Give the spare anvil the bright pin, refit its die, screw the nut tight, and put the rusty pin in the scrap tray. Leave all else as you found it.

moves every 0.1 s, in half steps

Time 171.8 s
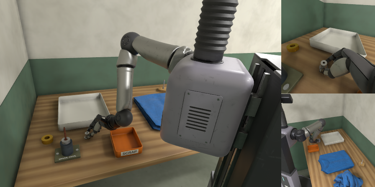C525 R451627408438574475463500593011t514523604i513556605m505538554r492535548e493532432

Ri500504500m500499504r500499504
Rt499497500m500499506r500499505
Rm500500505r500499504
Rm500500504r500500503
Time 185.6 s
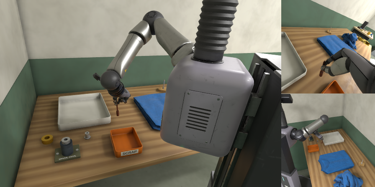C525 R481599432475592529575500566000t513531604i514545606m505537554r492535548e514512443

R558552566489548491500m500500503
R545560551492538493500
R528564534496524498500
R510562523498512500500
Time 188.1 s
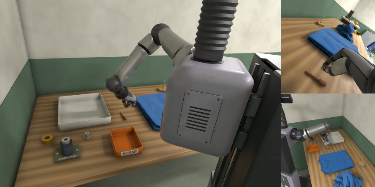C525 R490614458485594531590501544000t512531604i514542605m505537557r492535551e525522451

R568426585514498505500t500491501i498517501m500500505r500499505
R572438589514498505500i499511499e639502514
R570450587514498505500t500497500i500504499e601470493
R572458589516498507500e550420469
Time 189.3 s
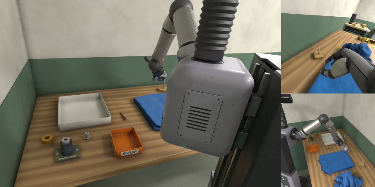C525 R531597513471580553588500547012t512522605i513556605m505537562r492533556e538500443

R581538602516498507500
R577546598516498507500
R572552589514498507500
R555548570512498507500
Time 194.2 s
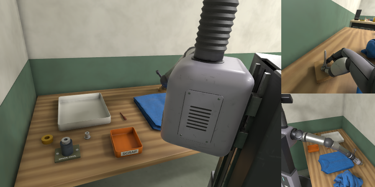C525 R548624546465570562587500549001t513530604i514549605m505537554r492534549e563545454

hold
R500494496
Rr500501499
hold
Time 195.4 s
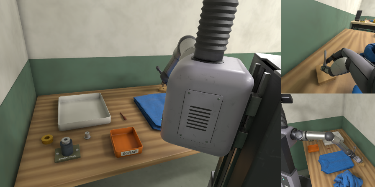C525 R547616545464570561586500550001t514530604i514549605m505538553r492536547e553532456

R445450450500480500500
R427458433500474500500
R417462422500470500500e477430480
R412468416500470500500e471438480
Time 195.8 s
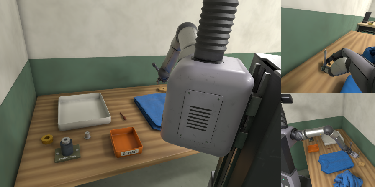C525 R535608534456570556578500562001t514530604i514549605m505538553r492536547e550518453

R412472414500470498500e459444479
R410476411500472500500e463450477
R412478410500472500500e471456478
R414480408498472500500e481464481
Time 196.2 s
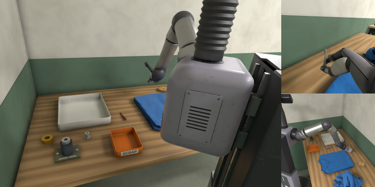C525 R519603519447570547566500575001t514530604i514549605m505538553r492536547e543509449

R414480408498474500500e485468481
R414480408500474500500e483472483
R414482406500474500500
R417484404500474500500
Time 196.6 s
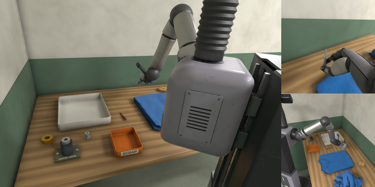C525 R503600502440571538553500585001t514530604i514549605m505538553r492536547e539503445

R419486404500476500500
R419488402498476500500
R421488402500476500500
R421488398500476500500
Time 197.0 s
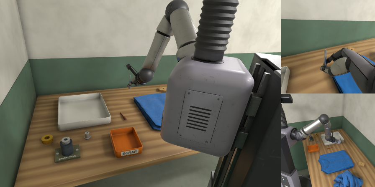C525 R488598484435571528540500592001t514530604i514549605m505538553r492536547e534500443

R425490398500478500500
R425490396500476500500
R429492395500478500500
R429492393500478500500
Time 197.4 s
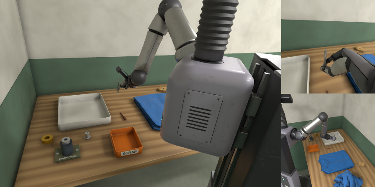C525 R475596466432571519527500596001t514530604i514549605m505538553r492536547e526499440

R431492391498478500500
R434492389498476500500
R438494389500476500500
R440496388500476500500
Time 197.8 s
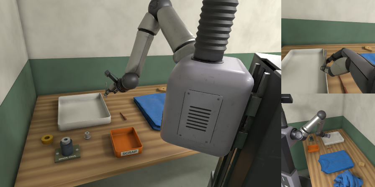C525 R462595446430571509513500599001t514530604i514549605m505538553r492536547e516499435

R442496386500478500500
R444496386500478500500
R448496384500476500500
R450498382500476500500
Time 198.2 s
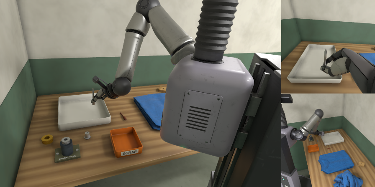C525 R452595425430571500499500600001t514530604i514549605m505538553r492536547e505500427

R452498382500474500500
R454500381498474500500
R458502379498474500500
R462504379500474500500
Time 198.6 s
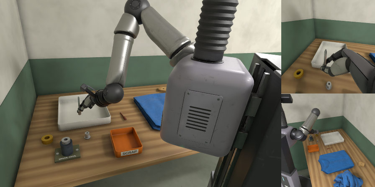C525 R444595404431572488484500599001t514530604i514549605m505538553r492536547e496501417

R468508383500472500500
R475518400500476500500
R484530421500480500500
R491538451
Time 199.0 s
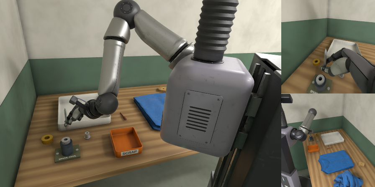C525 R439598385434572479469500595001t514530604i514549605m505538553r492536547e488506407

R496538476500494500500
R499530492
R500518498
hold
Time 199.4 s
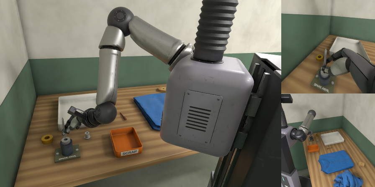C525 R438604382434572477467500594001t514530604i514549605m505538553r492536547e485511405

hold
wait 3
R502500500
R502502500
hold
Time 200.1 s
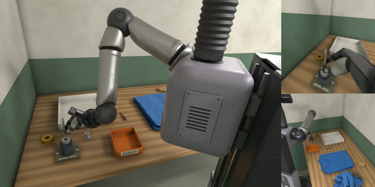C525 R438605382434572477467500594001t514530604i514549605m505538553r492536547e484511405

hold
hold
R500502500
R502504502
R502506502
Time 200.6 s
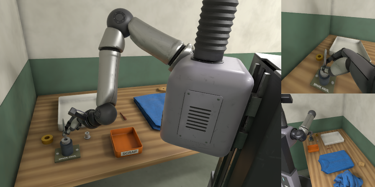C525 R438605382434572477467500594001t514530604i514549605m505538553r492536547e484512405

hold
R500504498
R500502498
R500504498
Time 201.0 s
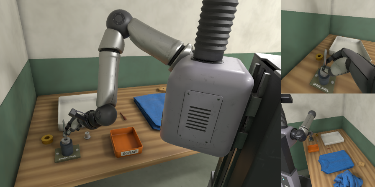C525 R438606382434572477467500594001t514530604i514549605m505538553r492536547e484512405

hold
R500504500
R502506500
R502508498
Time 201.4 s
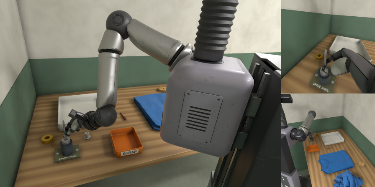C525 R438607383434572477467500594001t514530604i514549605m505538553r492536547e483513405

R502506498
R500504498
hold
hold
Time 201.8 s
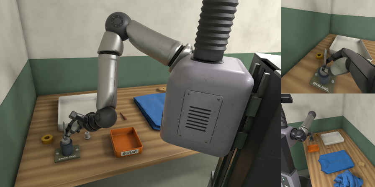C525 R438608382434572477467500594001t514530604i514549605m505538553r492536547e483514405

hold
R500502498
R500504498
R502508498
R502508500
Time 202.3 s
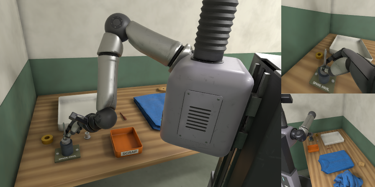C525 R438609382434572477467500594001t514530604i514549605m505538553r492536547e483515405

R502506500
R500506498t501508498i501491497
Rt500503499i500497499
Rt500499500i500501500
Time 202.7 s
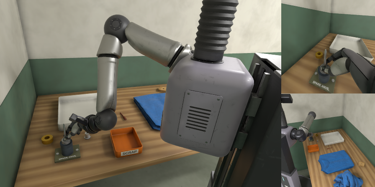C525 R438611382434572477467500594002t514529604i514550605m505538553r492536547e482516404

Rt500498500i500502500
Rt500497500i500503500
Rt500496500i500504500
Rt499496500i499504500m500499504r500499504
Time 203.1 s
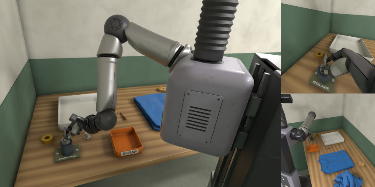C525 R438611382434572477467500594008t514525605i514554606m505538553r492536547e482516404

Rt499497500i499503500m500500505
Rt499498500i499502500m500500505r500499505
Rm500501503r500499505
Rm500500502
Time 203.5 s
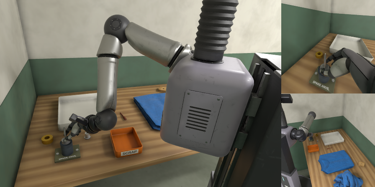C525 R438610382434572477467500594012t513523605i513556606m505538559r492534554e482516404

Rm500500502
Rr500500501
Rm500500502
hold
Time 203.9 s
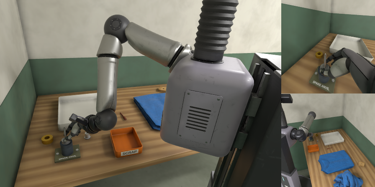C525 R438610382434572477467500594012t513523605i513556606m505537561r492534555e482516404

hold
Rm500499501
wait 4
R502498500
R506492500
R514484503
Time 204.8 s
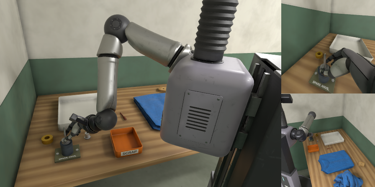C525 R438610383434572477467500594011t513523605i513556606m505537562r492534555e482516405

R524472508
R533464516t500496500i500504500
R540472533500498500500t500494500i500505500
R545488551
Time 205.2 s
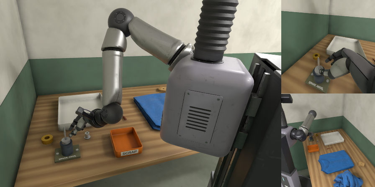C525 R444605385435572477466500594016t513520605i513559606m505537562r492534555e485511408

R549512574500498498500
R550530588500498496500
R549542596502496496500
R548542592
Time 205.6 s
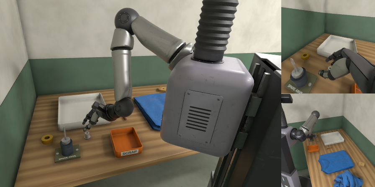C525 R452609400436573476465500593019t513517604i513561606m505537562r492534555e489511417

R539534573502496498500
R528524552500498498500
R514514527
hold
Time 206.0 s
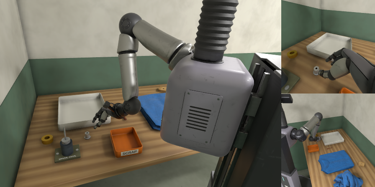C525 R458614411437574475463500593019t513517604i513561606m505537562r492534555e492515424

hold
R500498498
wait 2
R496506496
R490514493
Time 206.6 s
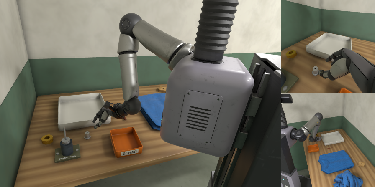C525 R458615411437574475463500593019t513517604i513561606m505537562r492534555e492515424

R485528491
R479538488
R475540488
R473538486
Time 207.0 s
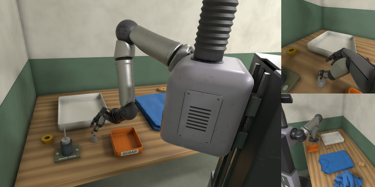C525 R454621410437574475463500593019t513517604i513561606m505537562r492534555e488521423

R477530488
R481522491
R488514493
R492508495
